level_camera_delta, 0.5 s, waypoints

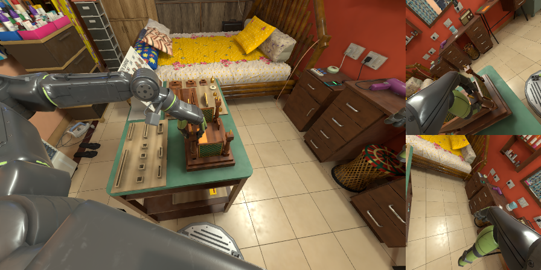R 425 236 193, 0 100 0, 55 1 84, 96, tips 15 -12 123, 21 106 124, 4 106 125, -13 107 122, -28 104 102. L -35 384 320, 1 100 0, -99 1 -13, 20, tips 15 -28 124, 23 -63 125, 5 -63 125, -10 -43 56, -22 -42 51. Base. Head 18 50. Camera 1354, 0 77 64, 100 0 0

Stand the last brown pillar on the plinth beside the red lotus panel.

R500500499500500500500 L500514499500501499485t502473490i498514495m500512495r500500500l500500500 B500500500
